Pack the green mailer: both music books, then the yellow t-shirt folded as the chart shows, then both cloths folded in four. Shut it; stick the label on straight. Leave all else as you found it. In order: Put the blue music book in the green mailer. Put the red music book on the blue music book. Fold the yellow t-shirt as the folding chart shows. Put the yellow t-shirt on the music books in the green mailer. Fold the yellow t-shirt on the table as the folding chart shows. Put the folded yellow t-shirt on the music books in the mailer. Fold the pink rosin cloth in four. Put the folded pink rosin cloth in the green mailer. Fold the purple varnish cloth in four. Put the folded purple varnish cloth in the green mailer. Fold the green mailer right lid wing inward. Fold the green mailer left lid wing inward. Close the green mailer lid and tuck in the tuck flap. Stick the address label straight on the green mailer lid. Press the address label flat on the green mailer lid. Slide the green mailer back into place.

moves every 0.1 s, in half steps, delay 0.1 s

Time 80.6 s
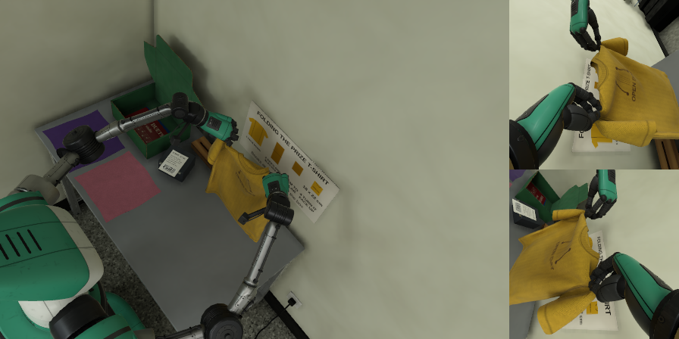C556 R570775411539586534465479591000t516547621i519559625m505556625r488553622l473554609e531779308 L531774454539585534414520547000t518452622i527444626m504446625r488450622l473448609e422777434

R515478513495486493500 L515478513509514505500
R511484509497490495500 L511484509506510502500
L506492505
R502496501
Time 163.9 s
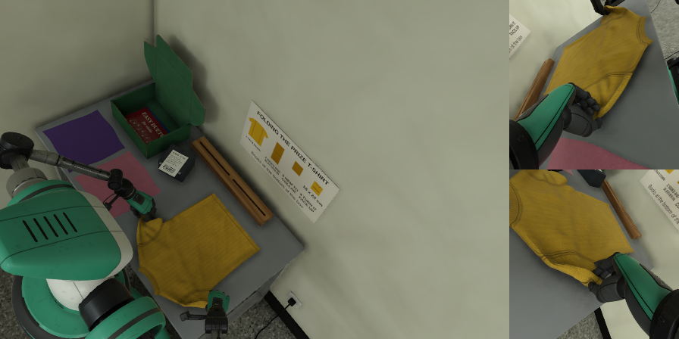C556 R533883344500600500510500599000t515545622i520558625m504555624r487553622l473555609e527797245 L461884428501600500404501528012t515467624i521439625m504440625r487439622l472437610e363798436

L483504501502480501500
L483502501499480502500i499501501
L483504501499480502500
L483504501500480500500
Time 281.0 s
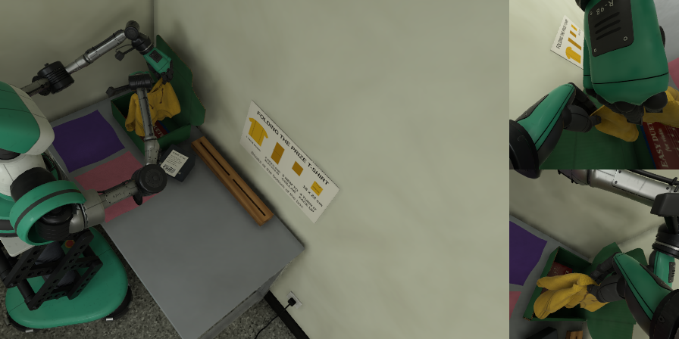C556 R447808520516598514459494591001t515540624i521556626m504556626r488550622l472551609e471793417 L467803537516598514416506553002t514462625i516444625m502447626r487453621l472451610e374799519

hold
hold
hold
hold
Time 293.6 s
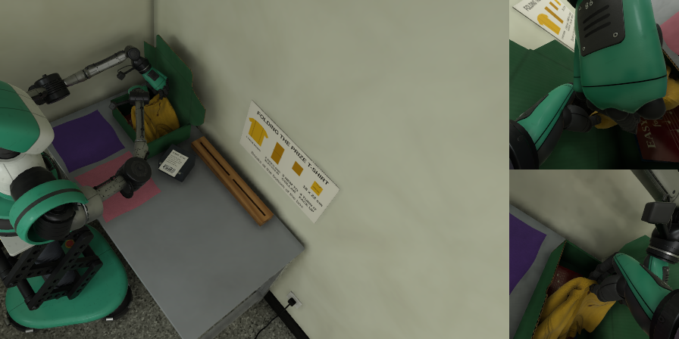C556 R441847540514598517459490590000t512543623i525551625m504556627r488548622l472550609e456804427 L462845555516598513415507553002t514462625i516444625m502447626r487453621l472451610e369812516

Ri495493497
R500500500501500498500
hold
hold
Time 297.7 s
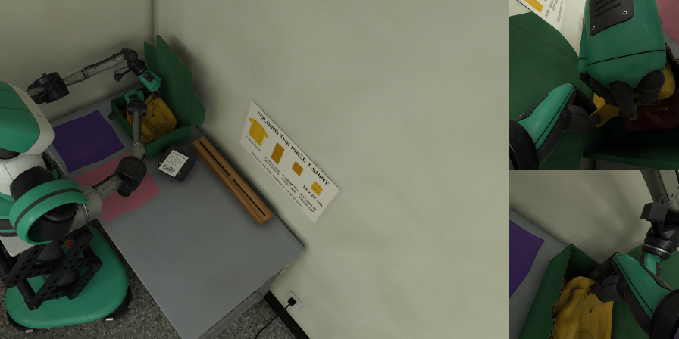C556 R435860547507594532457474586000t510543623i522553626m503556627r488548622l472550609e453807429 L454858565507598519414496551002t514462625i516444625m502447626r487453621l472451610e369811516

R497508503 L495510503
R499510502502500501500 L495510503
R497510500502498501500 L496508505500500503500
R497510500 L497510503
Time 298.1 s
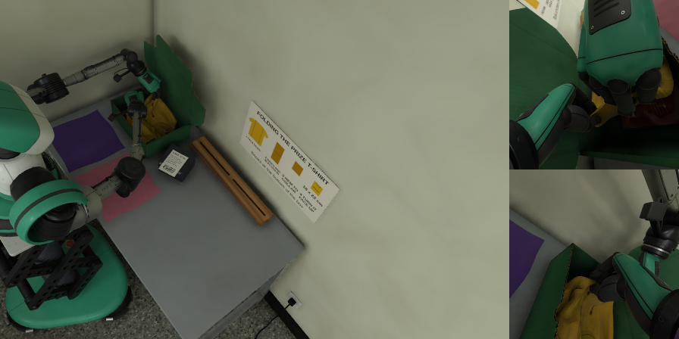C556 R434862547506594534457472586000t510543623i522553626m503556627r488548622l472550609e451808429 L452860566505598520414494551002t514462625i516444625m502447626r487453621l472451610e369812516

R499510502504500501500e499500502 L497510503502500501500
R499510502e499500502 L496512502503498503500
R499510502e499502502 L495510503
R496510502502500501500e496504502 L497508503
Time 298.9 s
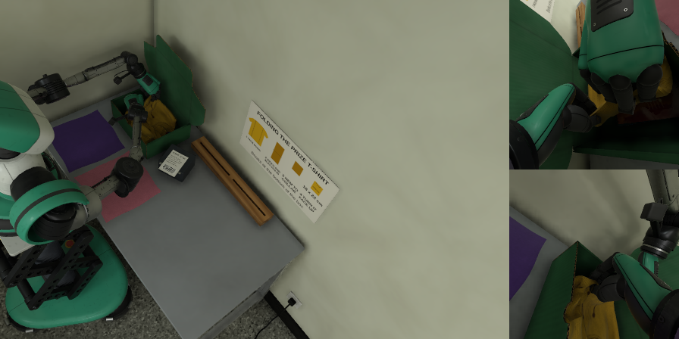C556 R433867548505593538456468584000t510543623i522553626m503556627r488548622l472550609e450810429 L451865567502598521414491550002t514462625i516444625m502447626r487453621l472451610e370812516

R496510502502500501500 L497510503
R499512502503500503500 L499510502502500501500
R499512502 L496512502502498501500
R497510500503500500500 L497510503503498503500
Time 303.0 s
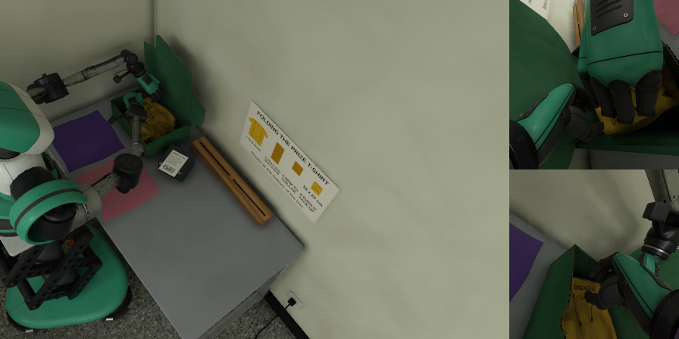C556 R433862548504593537457468585030t515525624i521569626m504569626r487570621l472572609e453804430 L450860567500597523414488550031t515476624i521430625m504430626r488430622l473428609e368812517

R519446472489510501500l500501500e542472478 L504446493495500493500t500501500m500499500
R523452467489510501500i500501500r500501500 L501454493495500493500
R526462464487510502500 L501464493495502493500
R532468453487512502500 L498472496495500493500
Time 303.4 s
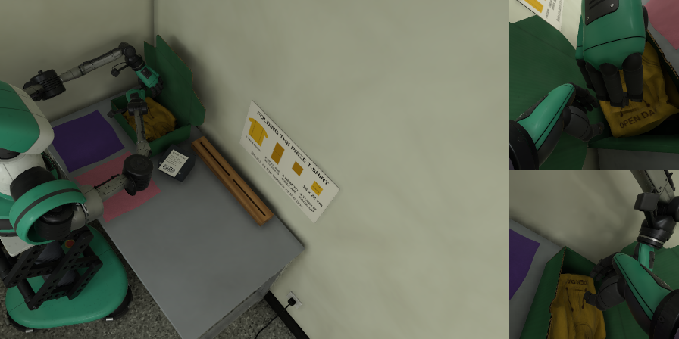C556 R438852542506595530464475590032t515524624i521570626m504571626r487571621l472573609e462798425 L450850565505598521414494551032t515477624i521430625m504429626r488429622l473427609e365810519

R538472443486514501500l500501500 L498474496495500493500i500499500r500499500l500499500
R546476431486516501500 L497476495495498493500
R546476424485516503500 L497476495495498493500
R548478420486518504500e548472441 L497480495495498493500
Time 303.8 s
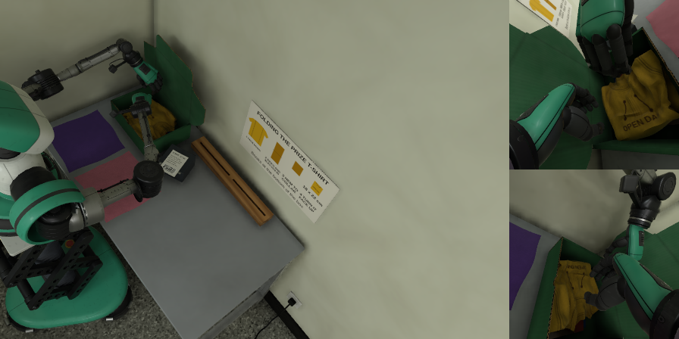C556 R447847528508598520474483595032t515523624i521570626m504571626r487571621l472573609e472793415 L450845564510598517413500550033t515477624i521429625m504429626r488429622l473427609e363811519

R548480420486518504500t500499500i500501500r500501500e543470437 L497482495495498493500t500501500
R545486425487516502500 L497484495495498493500
R541486433487514502500 L495486496495498493500
R533490446489512501500 L497490497497500495500
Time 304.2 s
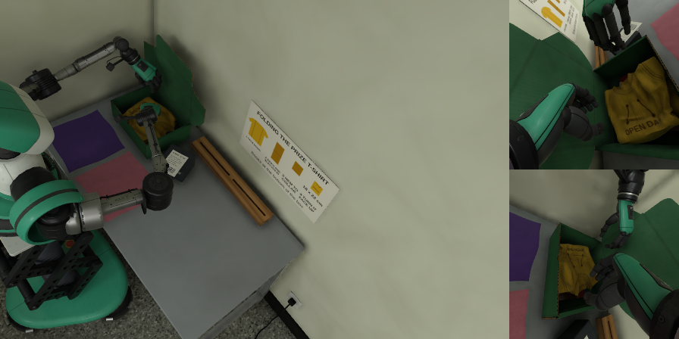C556 R457843512509599511486491599033t515523624i521571626m504571626r487572621l472573609e480788402 L450842563514598514413506549033t515477624i521429625m504429626r488429622l473427609e360812519

R522492461492508501500 L498492499498500496500
R511496478
R505498491
hold
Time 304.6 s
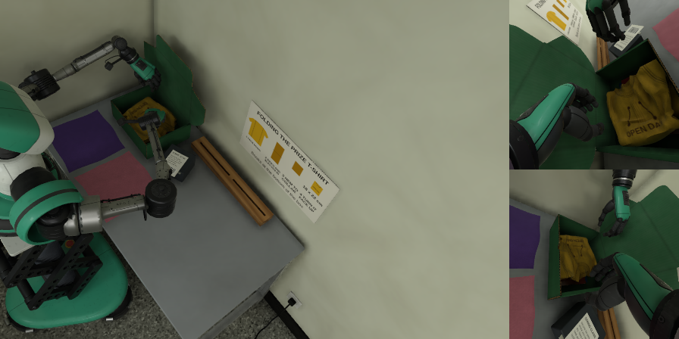C556 R460842507509599507489494599033t514523624i521571626m504571626r487572621l472573609e482787398 L449841563516598514413507549033t515477624i521429625m504429626r488429622l473427609e360812519

hold
R503500490499502502500m500501500 L500500494497496503500m500499500
R508500478497504503500 L502502488496490505500
R513500466497506503500 L506506481494486508500
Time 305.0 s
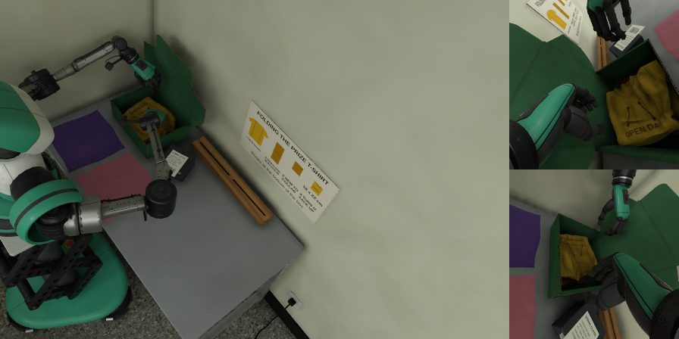C556 R461842505508600506491495599034t514523624i521571626m504571626r487572621l472573609e483787396 L450841562514598513411507546034t515477624i521429625m504429626r488429622l473427609e359813519

R517498459496508505500t501499500l500501500 L508508478492482509500t500501500i500499500r500499500l500499500
R520498452495508506500e512492458 L508508475492480512500
R521500447496510507500t500499500e512490452 L508508472492478512500
R521500444498510506500 L509510471490476512500
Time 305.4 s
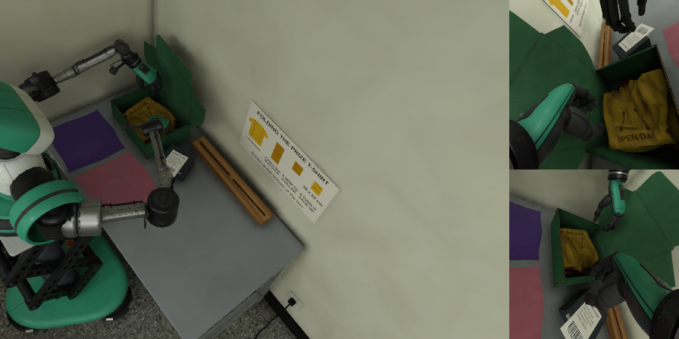C556 R465842495504600503497497600035t515522624i521571626m504572626r487572621l472574609e485786388 L451843557505600508405502533035t515478624i521428625m504428626r488428622l473426609e360814519

R521498444496510505500i500501500m500501500r500501500 L509510471490474512500m500499500
R520500443496510505500 L508512470490474512500
R519500447496510505500 L509512468490474512500
R516500450497510503500 L508514470490474512500
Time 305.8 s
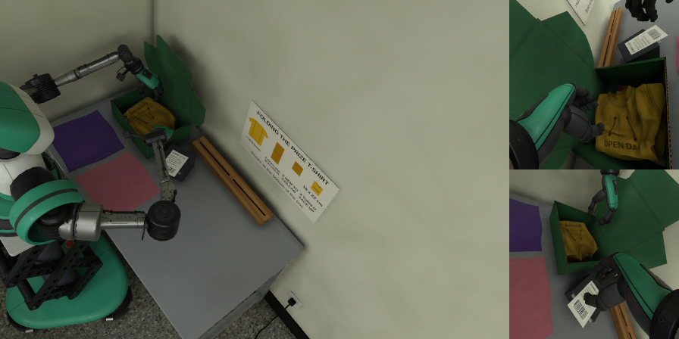C556 R470842483501600501505499600036t515522624i521572626m504573626r487573621l472574609e487785376 L453846550494600499401494512036t515478624i521428625m504428626r488428622l473426609e360816517

R512498455499510502500t500499500l500501500 L508514472492474512500
R511500459499510502500 L505514473494474510500
R508502462499510502500i500501500r500501500 L505514470494472510500
R506504465498510499500 L506516468494468510500
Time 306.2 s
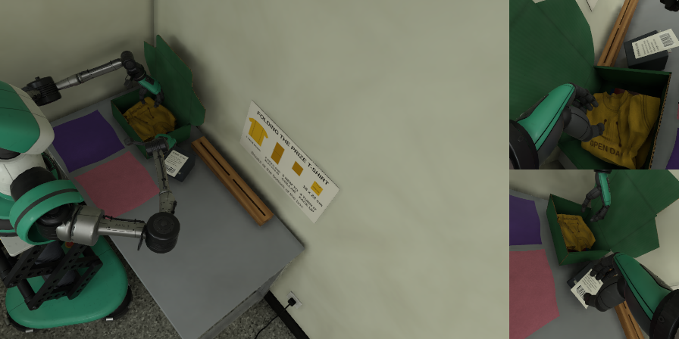C556 R472842475500600500512500599036t515521624i521572626m504573626r487573621l472575609e487785368 L453849544488599493401487495036t515478624i521428625m504428626r488428622l473426609e361818516

R504504467498510499500 L508516470495470509500
R503502479 L504510480498482506500
hold
L500498500500498500500
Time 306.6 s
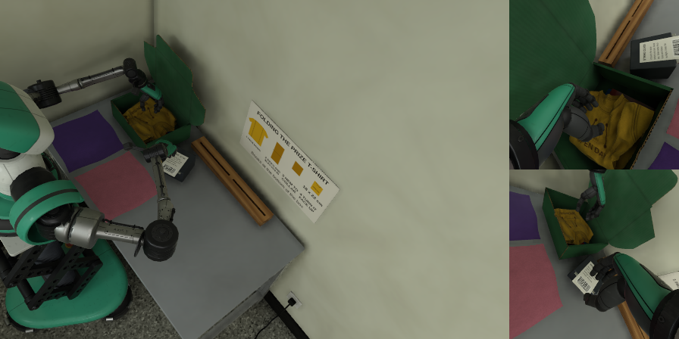C556 R472843470501600500516500599037t515521624i521573626m504573626r487574621l472575609e486785364 L454851540484598488403483482036t515478624i521428625m504428626r488428622l473426609e362820514

hold
hold
R502502486500506500500t500499500m500501500l500501500 L500508487499488504500
R503504471500510500500 L502516473498474509500
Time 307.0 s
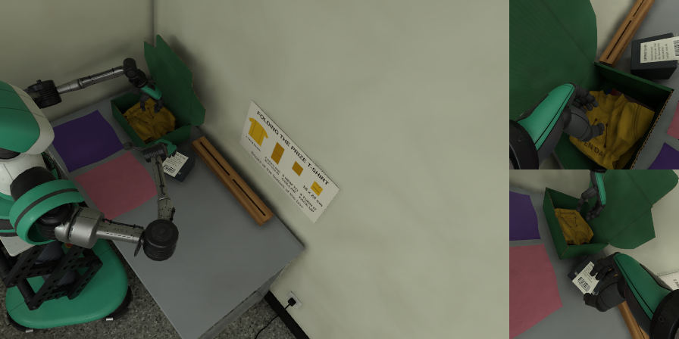C556 R472843470501600499518500598037t515521624i521573626m504573626r487574621l472575609e486786363 L454852539484598487404482478036t515478624i521428625m504428626r488428622l473426609e362820514

R504506464500512500500 L504522467497466513500
R504506464500512500500r500501500e494494466 L505522470498466512500
R504508467500512500500 L503524471497470510500
R503506469500510500500t500499500i500501499m500501499l500501500 L502526476497472510500
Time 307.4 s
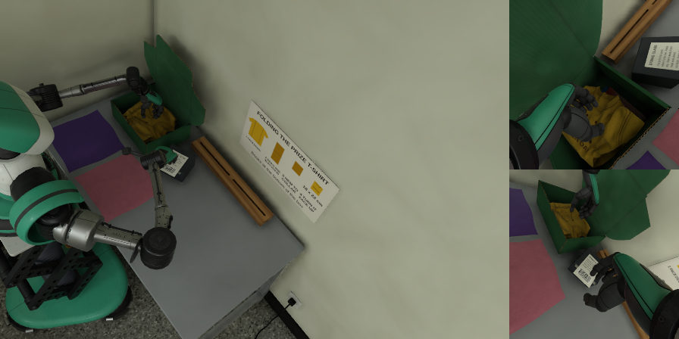C556 R474844463501600500526500597038t515520624i521573626m504573626r487574621l472576609e485785356 L455856533480596481414473457036t515478624i521428625m504428626r488428622l473426609e363823512

R500508469500510500500 L503526479495474512500
R502506467500512500500i500501500m500501500 L501528483495476512500
R503506466500512500500 L503532487495480509500
R503506466500510500500t500499500i500501500m500501500r500501500l500501500 L501536490495484509500
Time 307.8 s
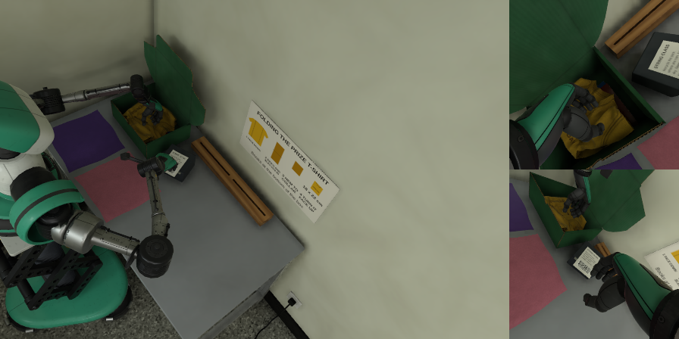C556 R474846456501600500534500594040t515520624i521574625m504575625r487575621l472577609e483786350 L456863529477594473424465444036t515478624i521428625m504428626r488428622l473426609e367824509

R502506467500510500500i500501500 L500538494495486509500
R501506472499510502500t500499500m500501500r500501500 L501540496494488508500e511500493
R501506477499508502500 L500538497
R501504483500506500500t500499500i500501500r500501500l501501500 L498532499
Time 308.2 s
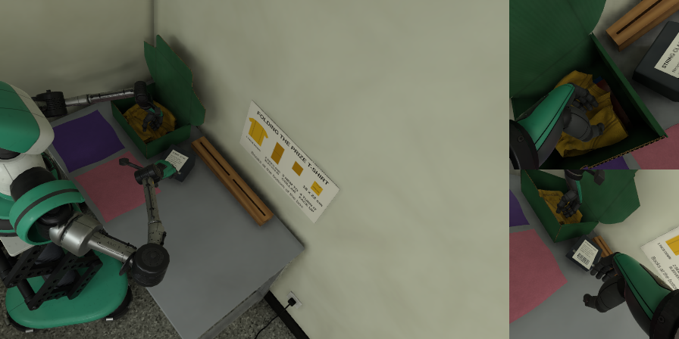C556 R475847450500600500540500592042t515519624i521575625m504575625r487576621l472577609e481786344 L456871528474591468431459440036t515478624i521428625m504428626r488428622l473426609e369825507

R502504486 L498528499
R502504488500504500500m500501500l500501500 L498524499
R502504491 L498520499
L500516500
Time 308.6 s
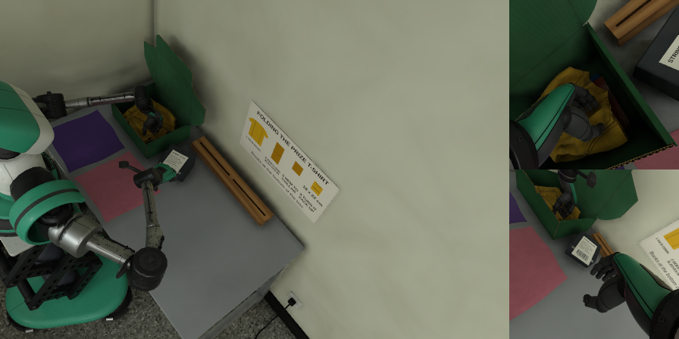C556 R475848447500600500543500590043t514518624i521576625m504576625r487576621l472578609e480786342 L455876527474591468431459440036t515478624i521428625m504428626r488428622l473426609e368826506

R501500498
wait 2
R500500500
Lt500498500i500502500m500502500r500503500l500502500
Lt501495499i500503499r500506500l500506500
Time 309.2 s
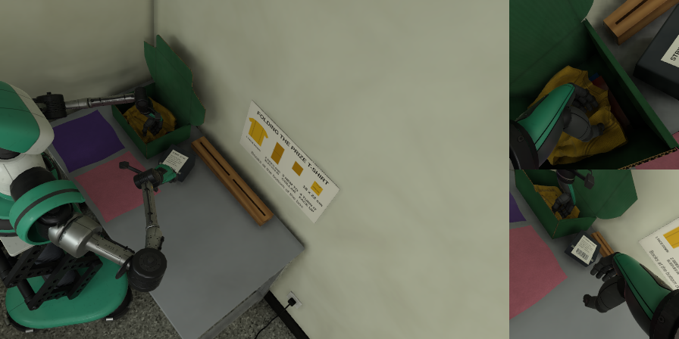C556 R475848447500600500542500591043t514518624i521576625m504576625r487576621l472579609e480786342 L456877527475591468431460440035t515478624i521429625m504429625r488428622l473426609e368827506

Lt501488498i500506499m500503499
Lt501483496i500509498m500504499r500504500l500505500
Lt501484496i500508498m500505499r500503499
Lt502483494i500510497m500507498r500503500l500503500
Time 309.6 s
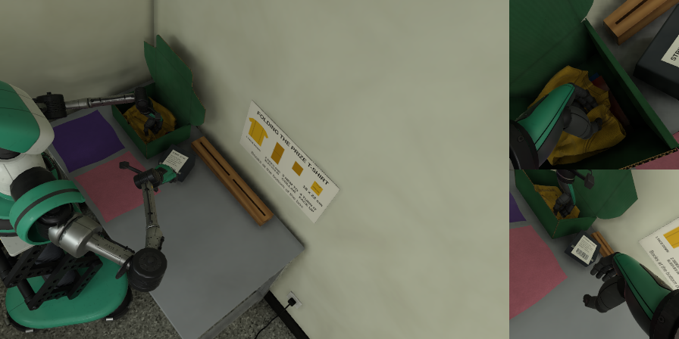C556 R475848447500600500542500591043t514518624i521576625m504576625r487576621l472579609e480786342 L456877528475591468431460440009t516460620i521439623m504434624r488435622l473433609e368827506

L500502500t501486495i499509498m500507499r500504500l500503500
Lt501489496i499508499m500506499l500504500
Lr500504500l500504500
Lt501488495i500510497m501505499r500504500l500504500
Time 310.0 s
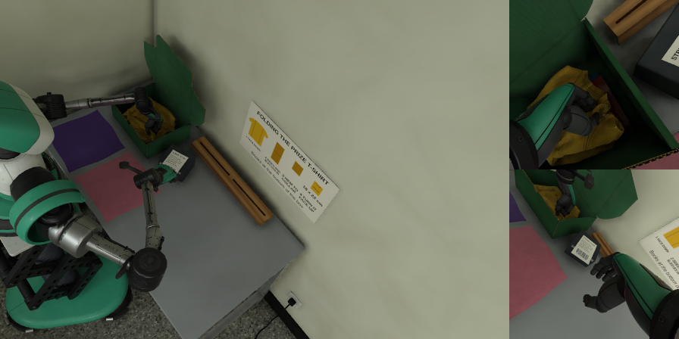C556 R475848447500600500542500591043t514518624i521576625m504576625r487576621l472579609e480786342 L456877528475591468431459440002t516456620i520441624m504439624r488438622l473437609e368827506

Lr500504500l500504500
L498500499t502486494i500512496m500505499
Lt502482492i500514495m500506498r500503500l500502500
Lt502481491i499515495m500507498l500502500
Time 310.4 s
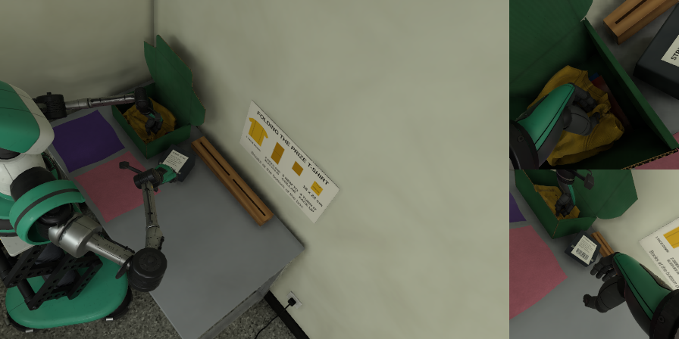C556 R475848447500600500542500591043t514518624i521576625m504576625r487576621l472579609e480786342 L455877527475591468431460440000t517456620i521440624m504441624r488442622l473441609e368827506

L500500500i499516494r500502499
Lt502480490m500507497r500502499l500502500
Li499518493m500507497r500502500l500502500
Lr500502500
Lt502479489m501508497r500502500
Ll500501500
hold
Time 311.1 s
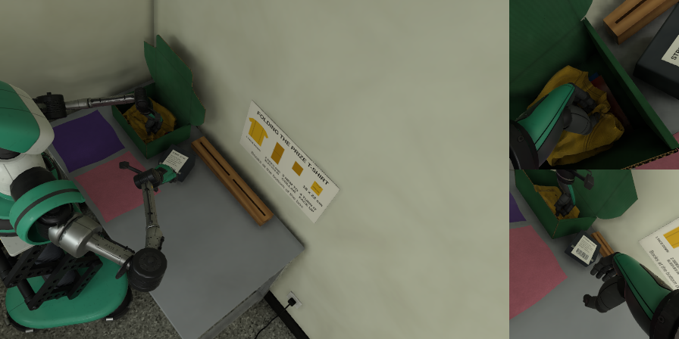C556 R475848447500600500542500591043t514518624i521576625m504576625r487576621l472579609e480786342 L456877527475591468431460440000t516456621i519440625m505443624r487445622l473444609e368827506

Lt503478489r500501500
Li501519493
hold
L498494499m500508497r500502500l500501500
L497488497t502477488
L497482497i498519492
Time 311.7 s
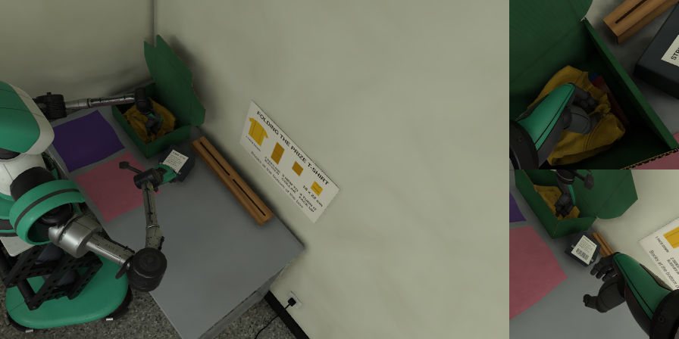C556 R475848447500600500542500591043t514518624i521576625m504576625r487576621l472579609e480786342 L455877527475591468431460440000t517456621i522441626m505443625r487446622l473445609e368827506

L495478496m500509496l500501500
L495476493i498520492r500501499
L494478492
L492484494t502476488
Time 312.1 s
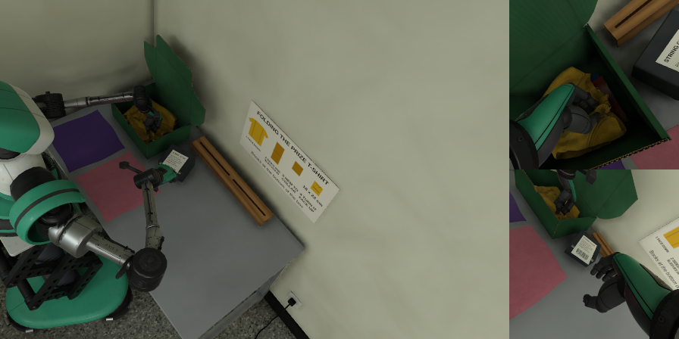C556 R475848447500600500542500591043t514518624i521576625m504576625r487576621l472579609e480786342 L454872526475591468431460440000t518456621i523441626m504444625r487447622l473446609e367827507

L491488492499500502500r500501500
L488492487l500501500
L485494484497500503500
L483496483497500503500r500501500
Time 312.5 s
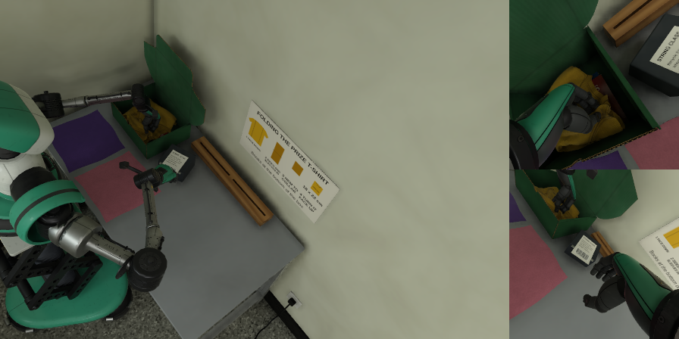C556 R475848447500600500542500591043t514518624i521576625m504576625r487576621l472579609e480786342 L452870524474591468431459440000t518456622i524441626m504444625r487448622l473446609e365827507

L482496484497500503500
L483498486497500503500
L488498490497500503500
hold
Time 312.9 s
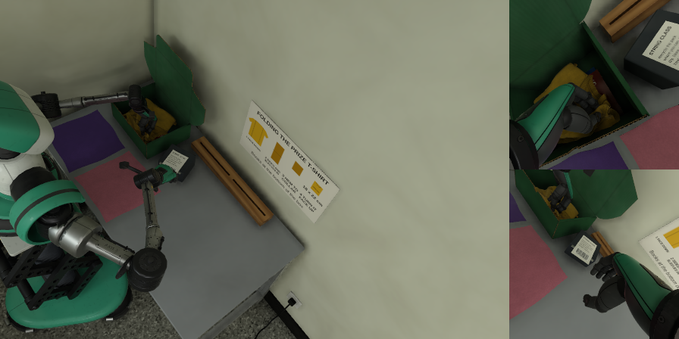C556 R475848447500600500542500591043t514518624i521576625m504576625r487576621l472579609e480786342 L449870521472590466432457441000t518456622i524441626m504444625r487448622l473447609e362828507

L498498499
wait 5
L500502497
L500504497
L500508497
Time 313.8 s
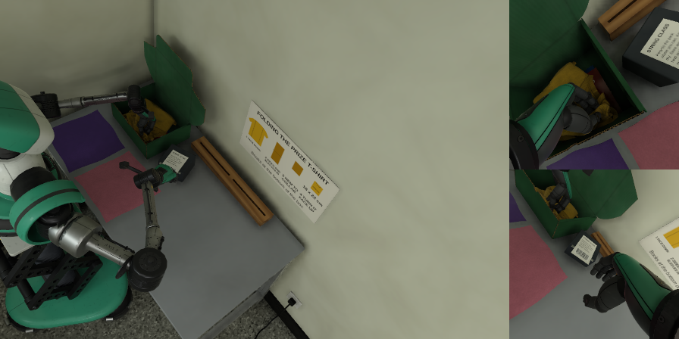C556 R475848447500600500542500591043t514518624i521576625m504576625r487576621l472579609e480786342 L448870520472590466432456441000t518456622i524441626m504444625r487448622l473447609e362829507

L500510500
L498512499
L498512499
L500512497
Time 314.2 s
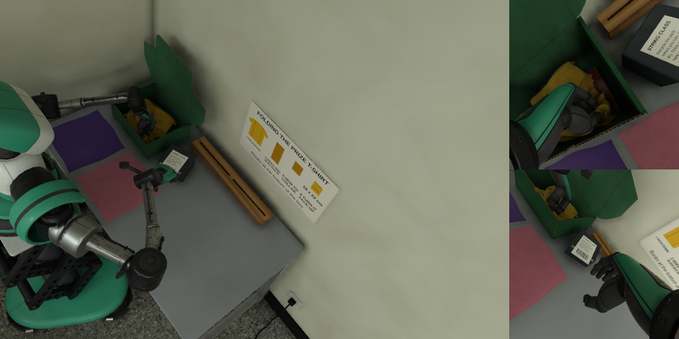C556 R475848447500600500542500591043t514518624i521576625m504576625r487576621l472579609e480786342 L448872520472590466432456441000t518456622i524441626m504444625r487449622l473447609e362829507

L501512498
L500512497
L498512499
L498512499
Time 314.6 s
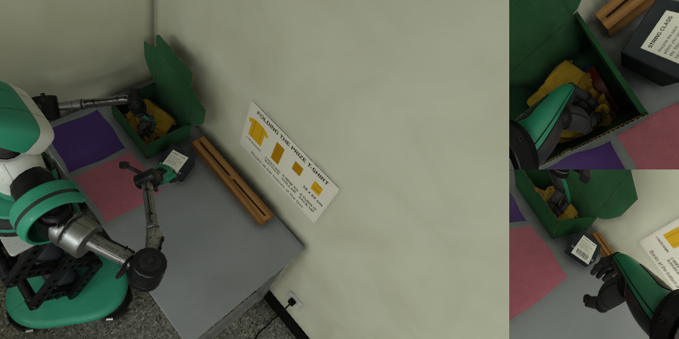C556 R475848447500600500542500591043t514518624i521576625m504576625r487576621l472579609e480786342 L449874520472590466432456441000t518456622i524441626m504444625r487449622l473447609e362830506

L500512500
L500512500501500498500
L500512500
L498512499503500497500t501475487
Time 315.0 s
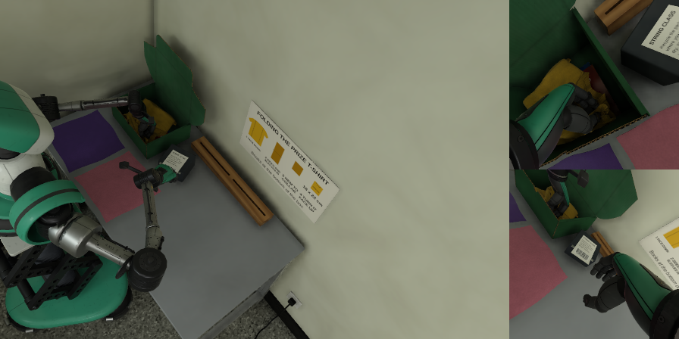C556 R475848447500600500542500591043t514518624i521576625m504576625r487576621l472579609e480786342 L449877520472590466432457441000t518456622i524441626m504444625r487449622l473447609e361831506

L500512497
L501514498503500497500
L503514500503500497500m501508496
L500498500499500502500i496520492
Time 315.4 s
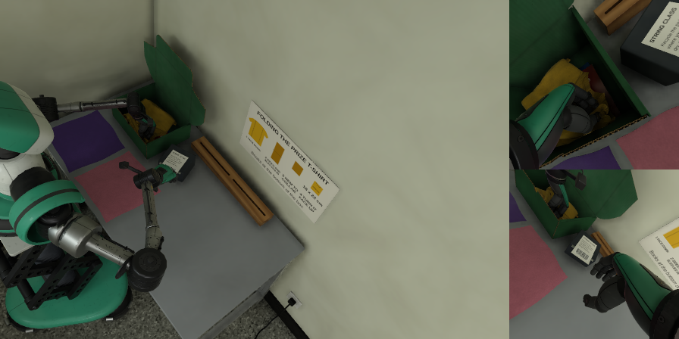C556 R475848447500600500542500591043t514518624i521576625m504576625r487576621l472579609e480786342 L449878520474591468431459440000t518456622i523441626m504445624r487449621l473447609e361831505

hold
hold
Li500521491m500508497
hold
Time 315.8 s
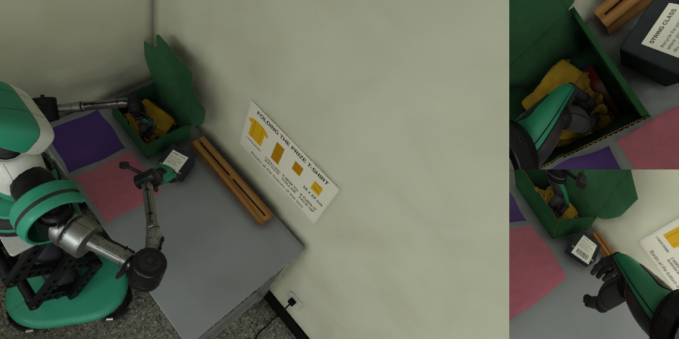C556 R475848447500600500542500591043t514518624i521576625m504576625r487576621l472579609e480786342 L449878520473591467431458440000t517456622i519441626m504445624r487450621l473447609e361831505

hold
Li500521491l500501500
hold
L502502501501500498500t501477489i498520493m500507497l499500500
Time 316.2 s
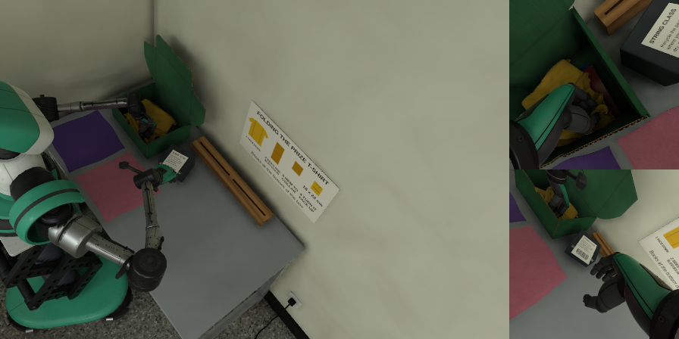C556 R475848447500600500542500591043t514518624i521576625m504576625r487576621l472579609e480786342 L449878520473591467431458440000t518456622i523441626m504445625r487449621l473447609e361831505

L503502503504500495500t498489496i496512496m500503499r500497500l500497500
L508504506506500492500t498506501i497501498m500496500r500492500l500491500
L512506510508500491500t499512502i500498499m501494500r500489500l500493500
L515506510509500489500t499512502m501494500l500493500
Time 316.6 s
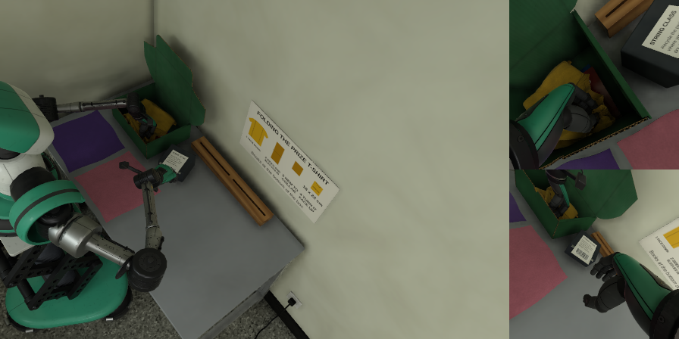C556 R475848447500600500542500591043t514518624i521576625m504576625r487576621l472579609e480786342 L451878521477593471430464439003t516460623i521442625m504444624r487443621l472441609e360831505

L515504510509500489500t499514502i500493500m500490501r500491501l500493500
L512504510508500491500t499511501i500493500m500490501r500493501l500494500
L509502508506500492500t500512500i500491500m500488502r500491501l500494500
L505496504i500492500m500490502r500492500l500496500
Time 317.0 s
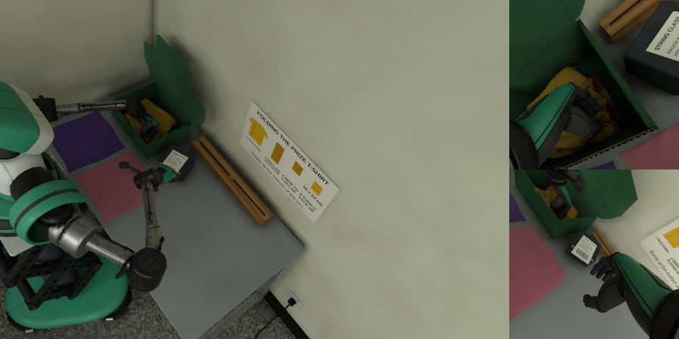C556 R475848447500600500542500591043t514518624i521576625m504576625r487576621l472579609e480786342 L453879523483595475428471437021t514473624i521436625m504437624r488436621l472434609e360832505

L502486504503500497500t501507500i501493501m500490502r500492500l500496500
L500474506i501495501m500491502r500493500l500497500
L500464506501500498500t500498500i500498500m500496501r500499500l500499500
L499456504t500491499i499503499m500503499r500506500l500503500
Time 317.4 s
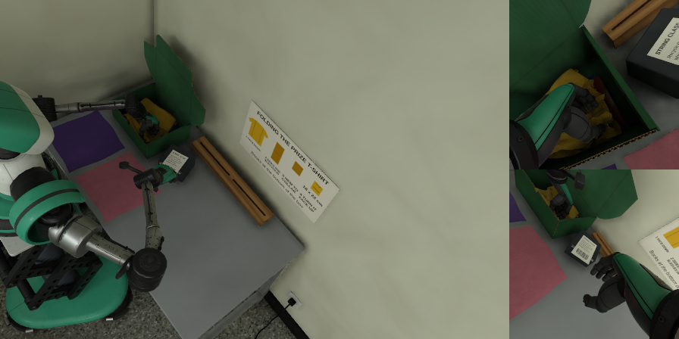C556 R475848447500600500542500591043t514518624i521576625m504576625r487576621l472579609e480786342 L454875524485596477427473437039t515481624i522428626m504426626r488427621l472430609e359831506

L499456504501502498500t501485498i499506499m500507499r500508500
L499456507503506497500t501481495i500509498m500508498
L501456514503510497500t500502501i500498501m499500500r500499500l500497500
L502452523503518497500t499509502i500497501m500498500r500496500l500496500
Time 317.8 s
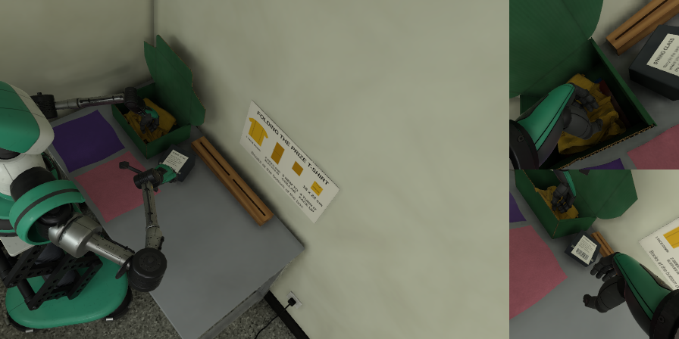C556 R475848447500600500542500591043t514518624i521576625m504576625r487576621l472579609e480786342 L454866525486597479425476438015t516464621i521435624m504433624r488434621l472433609e359829508

L499448528502524494500l500496500
L500448531504528493500
L501450533504530493500
L500454534504532493500
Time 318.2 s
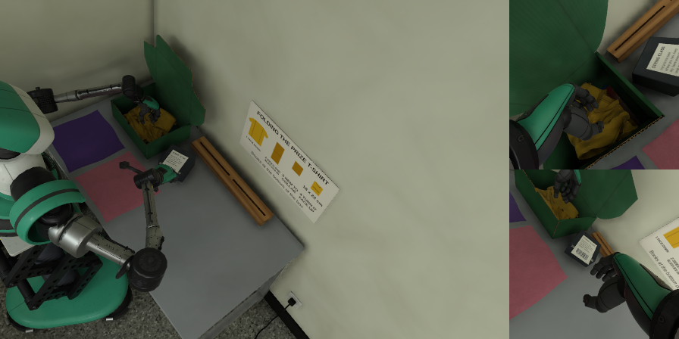C556 R475848447500600500542500591043t514518624i521576625m504576625r487576621l472579609e480786342 L454856531486598484415480452030t515475624i521431625m504430625r488430621l473428609e358824512

L500458531504530493500
L501466524502524494500
L500474518501518496500
L500484513500512497500
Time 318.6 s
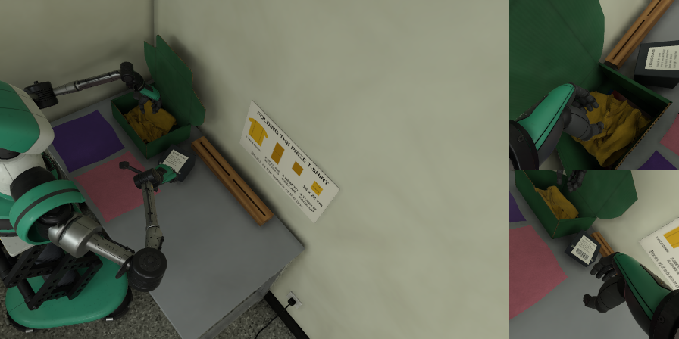C556 R475848447500600500542500591043t514518624i521576625m504576625r487576621l472579609e480786342 L454847538488599489406486471030t515475624i521431625m504430625r488430621l473428609e359821515

hold
L500498500
hold
hold
R494500516500494500500 L502500501503504500500t500501500i500499500r500499500l500499500
